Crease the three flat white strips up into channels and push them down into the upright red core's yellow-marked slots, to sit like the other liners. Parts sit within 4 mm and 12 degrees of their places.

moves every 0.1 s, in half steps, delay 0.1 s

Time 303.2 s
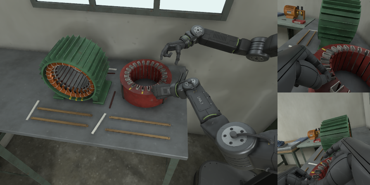C548 R536630415471547417405478521040t513503605i512574605m505537563r492534556l482533550e640621421 L521655395476566571596504528000t513465603i514458605m506463554r492465548l482465543e565608299

L500454496
L503438484t505484493i503515492e473476478
L506432462t506504500i500492501m500501504r500500502l500500501e464476456
R502498496 L508424436t504528504i498471505r500502506l500501503e456474429
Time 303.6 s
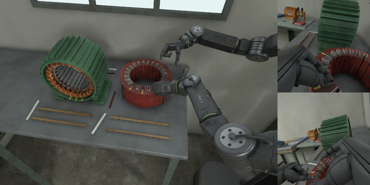C548 R536631416471547417405478521040t513503605i512574605m505537563r492534556l482533550e640621421 L520650394476566571596504528000t508457601i516470601m506462553r492464547l482465543e563606296

L509418412t502534504i497462505m500501506r500502507l501502504e455474407
L509412404t502533504i498465506m499500505l500501503e458472401
L509416404t502518501i499480501m499500505r500501503e465470406
L509426418r500500502l500500501e474472420
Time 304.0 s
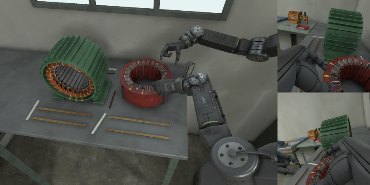C548 R536631415471547417405478521040t513503605i512574605m505537563r492534556l482533550e640621421 L521637383476566571596504528023t510486605i514437606m506464559r492466554l482466547e556602283

L508440434l500500501e482474437
L507458454l501501503
L506476472t501499500i499500500
hold
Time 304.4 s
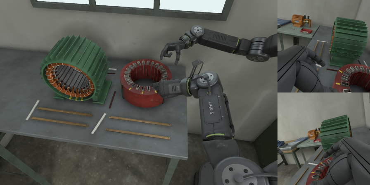C548 R536630415471547417405478521040t513503605i512574605m505537563r492534556l482533550e640621421 L523626371476566571596504528034t511493605i514429606m505464562r492466556l482466548e552598271

hold
hold
hold
hold
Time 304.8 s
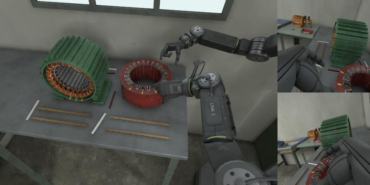C548 R536631415471547417405478521040t513503605i512574605m505537563r492534556l482533550e640621421 L523625370476566571596504528033t512492605i513429606m505464562r492466556l482467550e552597270

hold
hold
hold
hold
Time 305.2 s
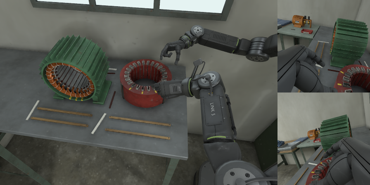C548 R536631415471547417405478521040t513503605i512574605m505537563r492534556l482533550e640621421 L523625370476566571596504528033t512492605i513429606m505464562r492466556l482467550e552597270

hold
hold
hold
hold
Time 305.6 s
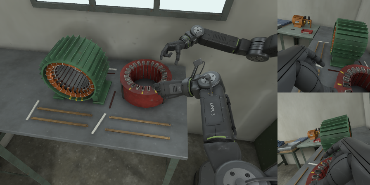C548 R536631415471547417405478521040t513503605i512574605m505537563r492534556l482533550e640621421 L523625370476566571596504528033t512492605i513429606m505464562r492466556l482467550e552597270

done
